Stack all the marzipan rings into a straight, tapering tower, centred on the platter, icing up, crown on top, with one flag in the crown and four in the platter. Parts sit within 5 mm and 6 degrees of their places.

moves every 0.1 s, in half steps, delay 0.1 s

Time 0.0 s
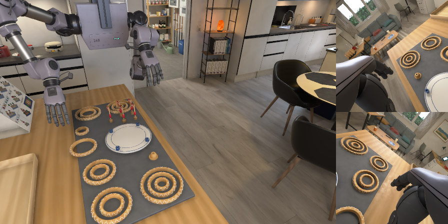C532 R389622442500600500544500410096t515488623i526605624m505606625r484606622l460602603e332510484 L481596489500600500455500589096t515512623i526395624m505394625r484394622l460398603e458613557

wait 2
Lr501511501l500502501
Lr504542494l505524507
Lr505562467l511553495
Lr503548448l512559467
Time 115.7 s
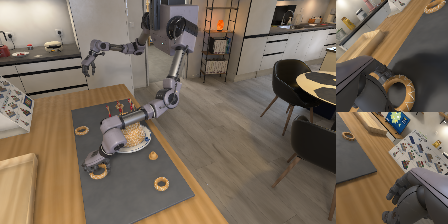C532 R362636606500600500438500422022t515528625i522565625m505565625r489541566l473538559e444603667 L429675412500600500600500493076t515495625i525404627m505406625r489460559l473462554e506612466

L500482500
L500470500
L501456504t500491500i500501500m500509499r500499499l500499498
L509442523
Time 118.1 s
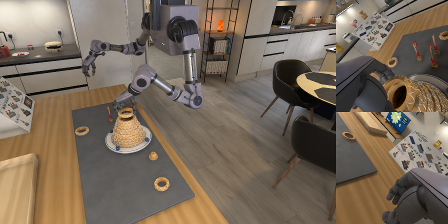C532 R362636606500600500438500422022t515528625i522565625m505565625r489541566l473538559e444603667 L453633472500600500597500476075t515495625i525404627m505407625r488458556l472460551e540625490

L498508500502500500500
L497520497506500499500
L499528498508500500500
L499526498
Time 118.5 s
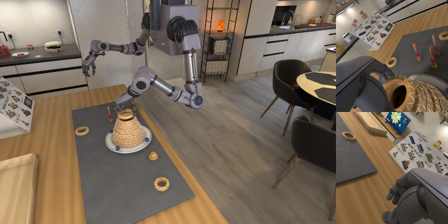C532 R362636606500600500438500422022t515528625i522565625m505565625r489541566l473538559e444603667 L452637472500600504597501476075t514495625i525404627m505406625r488457555l472460551e542625489

L500520500
hold
hold
hold
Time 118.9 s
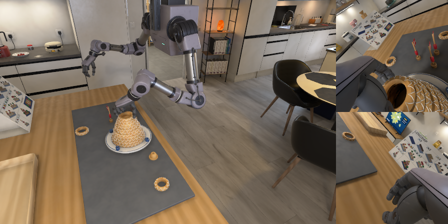C532 R362636606500600500438500422022t515528625i522565625m505565625r489541566l473538559e444603667 L452639472500600504597501476075t514495625i525404627m505406625r488457555l472460551e543625490

hold
Lt500495500m500505500
L500500502t501500500m500501500
Lt500501500i500499500m500499500
hold
Lt500501500i500498500m500499500
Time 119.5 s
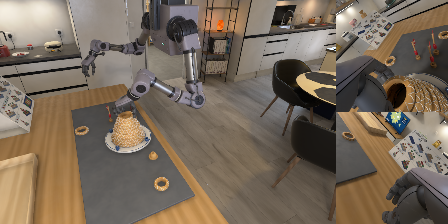C532 R362636606500600500438500422022t515528625i522565625m505565625r489541566l473538559e444603667 L452639472500600504597501476079t514497624i525403627m505405625r488457555l472460551e543625490

Lm500499500
Lt500505500i500497499m500495500r500500501
Lt500511500i500495499m500493500r500502505l500502504
Lt501508500i501494498m500496500r500501505l501503505
Lr500501505l501502506
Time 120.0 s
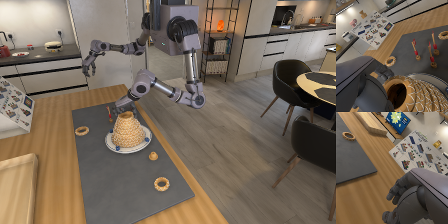C532 R362636606500600500438500422022t515528625i522565625m505565625r489541566l473538559e444603667 L452639472500600504597501476094t514507624i526398626m505398625r488459560l473462555e543625490

L500494500m500501500r500501505l500501504
L500486500r500501505l500500503
L500474498i500501500r500501503
L500460500i500502501
